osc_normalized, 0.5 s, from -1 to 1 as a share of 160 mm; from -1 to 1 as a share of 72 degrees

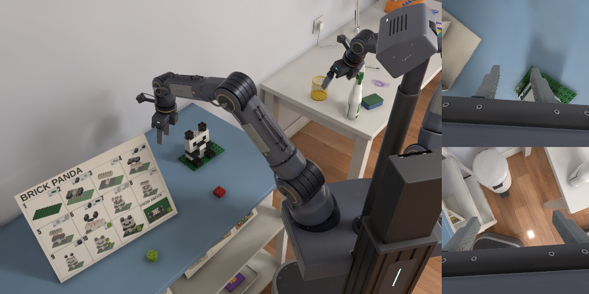R 509 -82 219, 37 13 -92, 33 -95 -1, 110. L 419 591 147, 1 15 -99, 87 -48 -7, 46. Base. Camera -792 570 1193, 72 -11 -68, -18 -98 -3

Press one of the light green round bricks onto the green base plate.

[0.000, 0.002, 0.000, 0.000, 0.000, 0.000, -0.99, -0.027, 0.750, -0.313, 0.140, -0.049, 0.408, 0.12, 0.000, 0.000, 0.000]
